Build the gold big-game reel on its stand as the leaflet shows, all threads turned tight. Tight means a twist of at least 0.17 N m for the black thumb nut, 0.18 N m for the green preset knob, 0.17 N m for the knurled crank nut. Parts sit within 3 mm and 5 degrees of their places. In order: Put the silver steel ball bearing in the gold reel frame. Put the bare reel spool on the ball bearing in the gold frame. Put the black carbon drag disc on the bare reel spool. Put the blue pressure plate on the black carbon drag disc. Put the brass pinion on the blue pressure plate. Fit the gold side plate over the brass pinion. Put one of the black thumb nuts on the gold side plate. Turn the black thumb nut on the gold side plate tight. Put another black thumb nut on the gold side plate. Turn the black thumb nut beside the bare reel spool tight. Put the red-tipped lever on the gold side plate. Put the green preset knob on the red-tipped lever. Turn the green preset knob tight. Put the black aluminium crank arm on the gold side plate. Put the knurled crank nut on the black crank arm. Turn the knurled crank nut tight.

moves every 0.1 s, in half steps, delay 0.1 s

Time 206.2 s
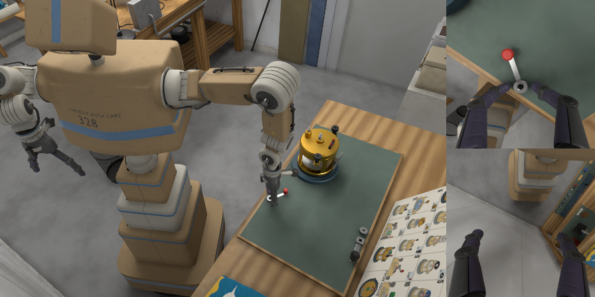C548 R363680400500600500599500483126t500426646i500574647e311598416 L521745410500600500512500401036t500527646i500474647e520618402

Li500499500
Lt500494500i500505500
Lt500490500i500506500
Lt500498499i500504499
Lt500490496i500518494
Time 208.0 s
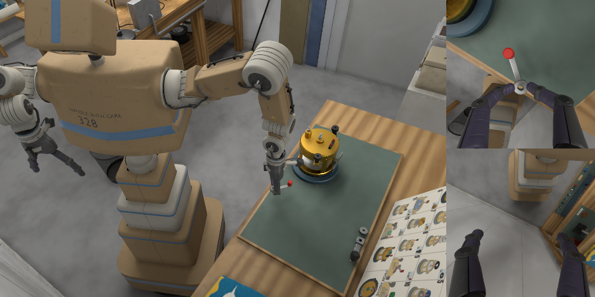C548 R363680400500600501599500483126t500426646i500574647e311598416 L525730413500600500503500400019t500518645i500483645e515607405

L537406532500522500500e468424577
L529428525502518500500e491446608
L525438519502516500500e515466659
L525440519500516500500e527496687
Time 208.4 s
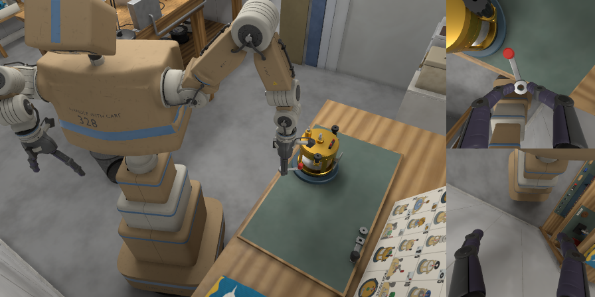C548 R363680400500600501599500483126t500426646i500574647e311598416 L532713418500600500488500401019t500518645i500483645e510591423

L533434528500520498500e529532686
L544426536502528498500e528558670
L558426547502536498500e524566625
L573434558502546500500e518560583
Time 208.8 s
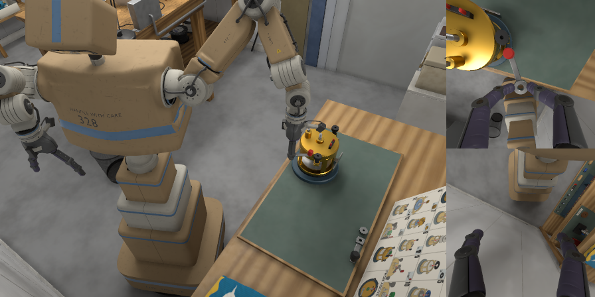C548 R363680401500600500599500483126t500426646i500574647e311598416 L540700424500600499472499404019t500518645i500483645e515595462

L583452566502552500500e514538541
L589472570502556498500e510516508
L583488566502554498500e509500486
L569498555504544496500e511498476
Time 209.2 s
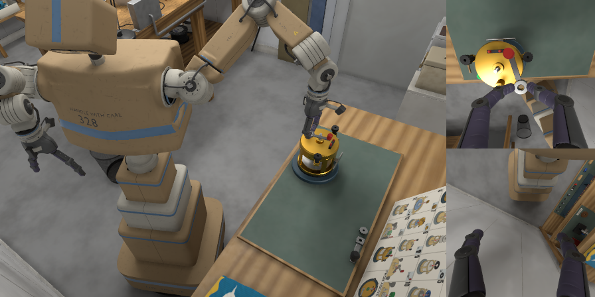C548 R363680400500600500599500483126t500426646i500574647e311598416 L557692437499600498440498420019t500518645i500483645e518604474

L550510540502532496500e511500476
L531526525502520498500
L513530515502510498500
L504522506
